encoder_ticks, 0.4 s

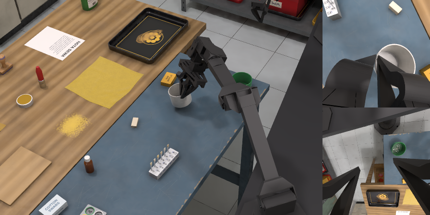R joints 50 8 77 -2 99 47, 311 -178 276, -1 -6 -100, -4 100 -6, 66. L joints 48 56 36 -24 97 -89, 490 113 86, 21 37 -90, 71 -69 -13, 4. Camera -65 1332 1377, 33 -62 -71, -91 -42 -6
2619,2134,2920,2029,3175,2587,66,2596,2684,2455,1775,3147,1036,4

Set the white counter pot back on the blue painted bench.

2619,2134,2920,2029,3175,2587,66,2622,2751,2409,1699,3140,1065,0
